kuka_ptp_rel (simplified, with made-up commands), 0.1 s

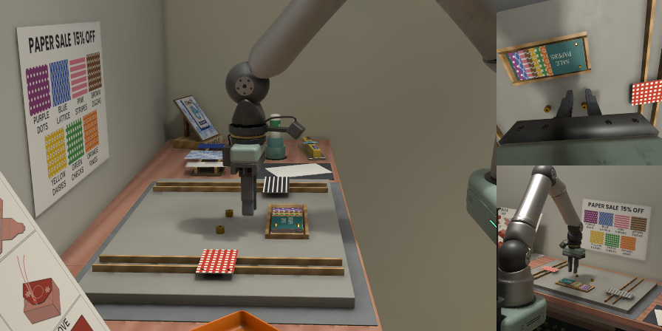R joints -16 38 -14 102 13 41 1, 560 55 71, 0 0 -100, 9 100 0, 23. Torso joints 519. Base. Camera 490 1142 422, 6 -97 -24, -100 -6 -1

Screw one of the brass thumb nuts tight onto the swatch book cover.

PTP_REL {A1 2.12, A2 0.76, A3 2.73, A4 -1.82, A5 -2.77, A6 0.81, A7 -8.64}
